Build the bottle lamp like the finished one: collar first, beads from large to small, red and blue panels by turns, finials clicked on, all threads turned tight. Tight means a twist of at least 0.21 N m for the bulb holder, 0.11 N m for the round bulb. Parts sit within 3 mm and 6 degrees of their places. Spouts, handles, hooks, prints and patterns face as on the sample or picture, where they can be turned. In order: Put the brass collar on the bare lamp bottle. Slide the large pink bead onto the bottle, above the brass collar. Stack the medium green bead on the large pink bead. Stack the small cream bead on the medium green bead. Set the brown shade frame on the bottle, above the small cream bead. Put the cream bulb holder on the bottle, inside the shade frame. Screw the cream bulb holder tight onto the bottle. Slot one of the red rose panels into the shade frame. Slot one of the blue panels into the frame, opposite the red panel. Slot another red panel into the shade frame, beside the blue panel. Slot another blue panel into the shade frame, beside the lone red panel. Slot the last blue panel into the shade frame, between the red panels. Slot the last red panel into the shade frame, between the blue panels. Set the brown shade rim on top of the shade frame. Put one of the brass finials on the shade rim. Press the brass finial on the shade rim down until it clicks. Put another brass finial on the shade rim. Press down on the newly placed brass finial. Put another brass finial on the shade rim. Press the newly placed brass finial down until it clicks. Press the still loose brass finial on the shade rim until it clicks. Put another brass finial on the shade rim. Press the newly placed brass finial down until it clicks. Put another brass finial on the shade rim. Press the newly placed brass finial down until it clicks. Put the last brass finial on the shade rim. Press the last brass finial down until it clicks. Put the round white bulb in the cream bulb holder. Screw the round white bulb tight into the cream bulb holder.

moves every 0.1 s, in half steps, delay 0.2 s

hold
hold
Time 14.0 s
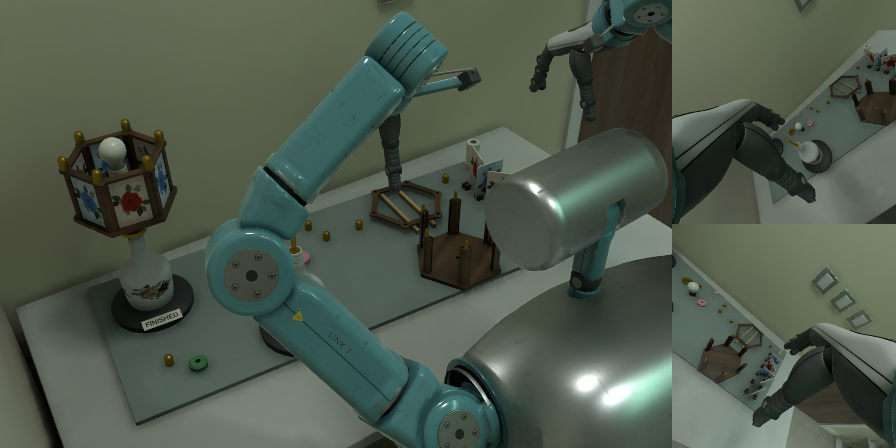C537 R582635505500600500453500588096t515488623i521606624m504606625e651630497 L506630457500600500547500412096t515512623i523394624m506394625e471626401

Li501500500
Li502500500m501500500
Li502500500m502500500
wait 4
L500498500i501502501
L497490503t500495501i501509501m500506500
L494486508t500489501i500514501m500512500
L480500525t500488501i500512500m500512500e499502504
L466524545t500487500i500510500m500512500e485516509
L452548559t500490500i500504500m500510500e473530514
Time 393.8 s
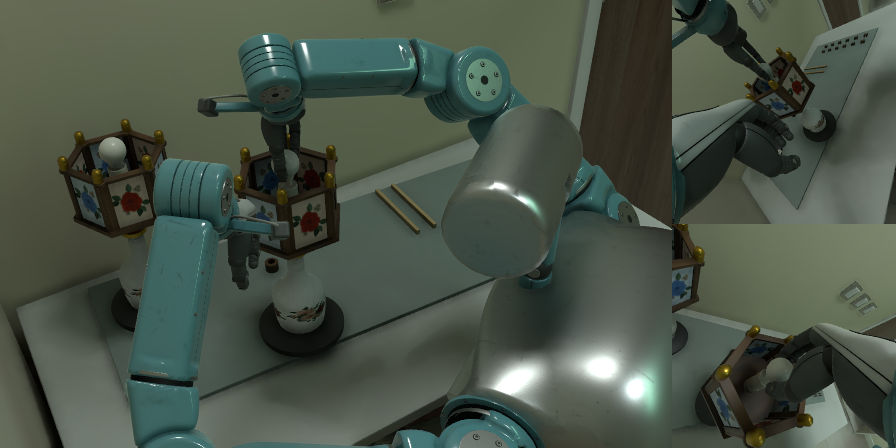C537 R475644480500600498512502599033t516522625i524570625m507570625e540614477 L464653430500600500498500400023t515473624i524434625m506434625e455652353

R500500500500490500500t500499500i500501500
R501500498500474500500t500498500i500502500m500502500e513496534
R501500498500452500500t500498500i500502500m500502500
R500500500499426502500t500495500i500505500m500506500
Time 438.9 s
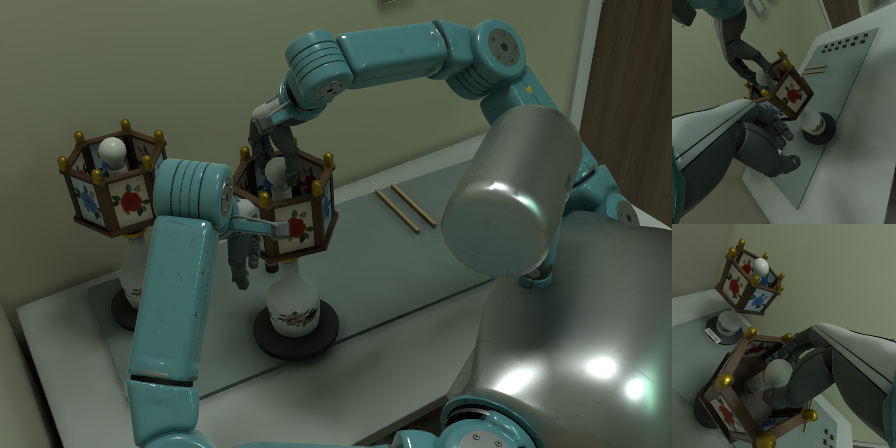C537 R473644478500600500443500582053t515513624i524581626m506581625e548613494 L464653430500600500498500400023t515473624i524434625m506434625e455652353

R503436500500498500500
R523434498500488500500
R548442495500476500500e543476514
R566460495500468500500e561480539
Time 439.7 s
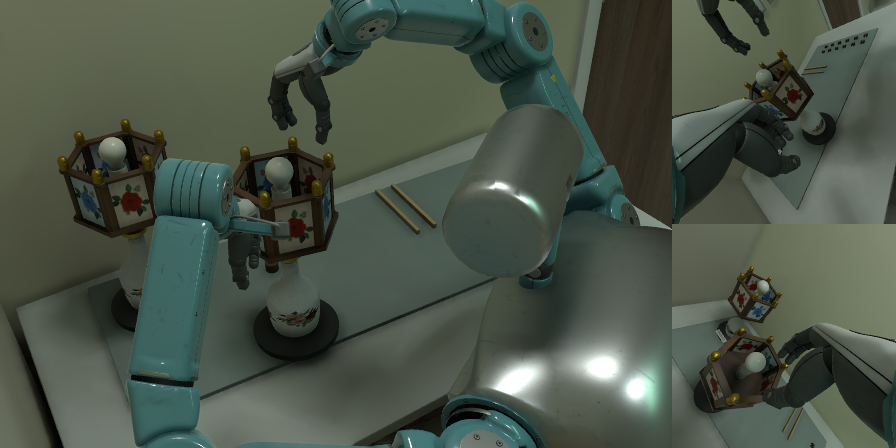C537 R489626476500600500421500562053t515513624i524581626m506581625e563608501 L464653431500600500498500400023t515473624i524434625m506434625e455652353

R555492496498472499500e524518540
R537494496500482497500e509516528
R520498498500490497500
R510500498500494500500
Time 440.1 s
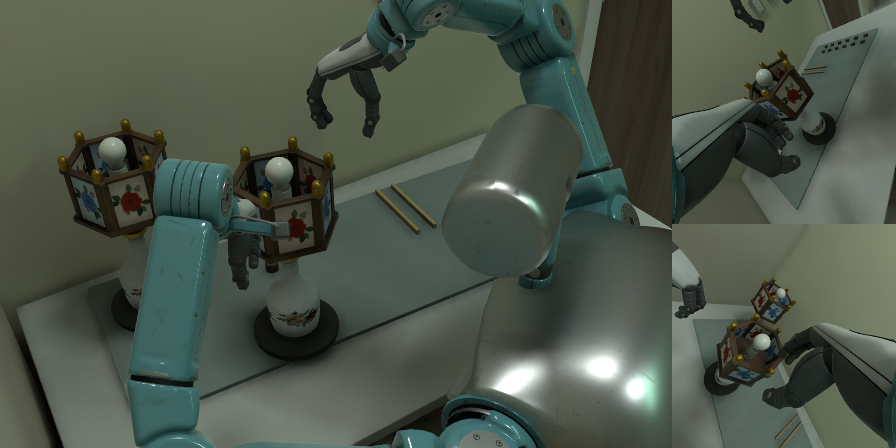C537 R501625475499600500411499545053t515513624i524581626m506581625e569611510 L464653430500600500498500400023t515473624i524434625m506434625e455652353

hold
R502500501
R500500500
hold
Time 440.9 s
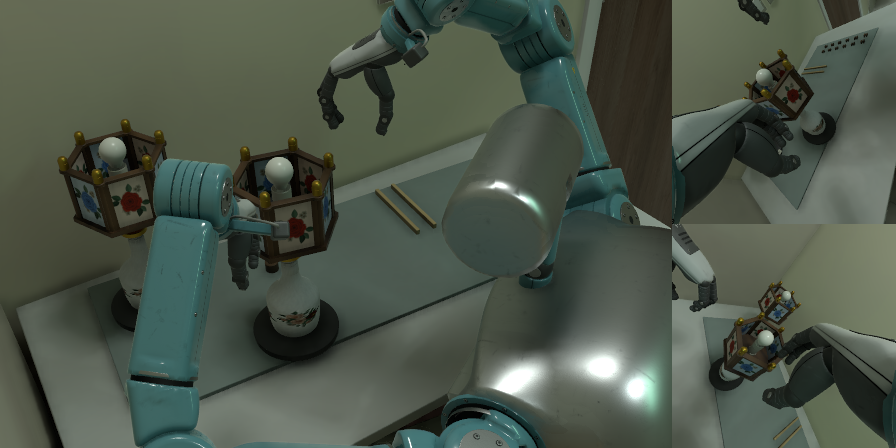C537 R503625475499600500409499542053t515513624i524581626m506581625e570611511 L464653430500600500498500400023t515473624i524434625m506434625e455652353

hold
hold
hold
hold
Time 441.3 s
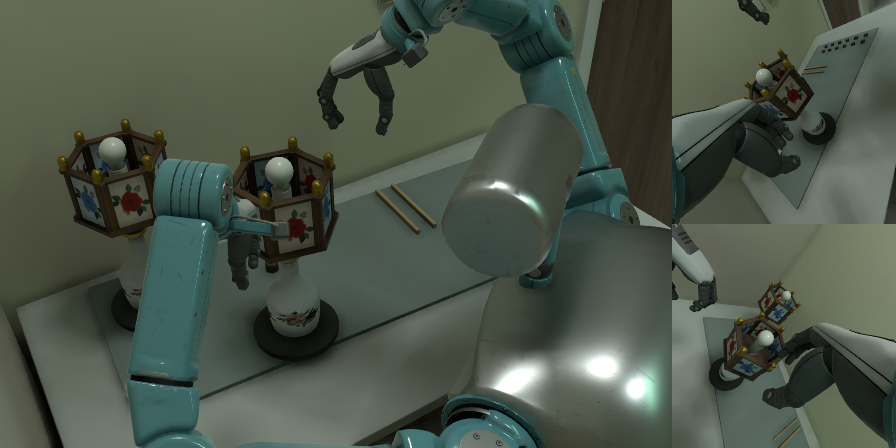C537 R503625475499600500409499542053t515513624i524581626m506581625e570611511 L464653430500600500498500400023t515473624i524434625m506434625e455652353

done
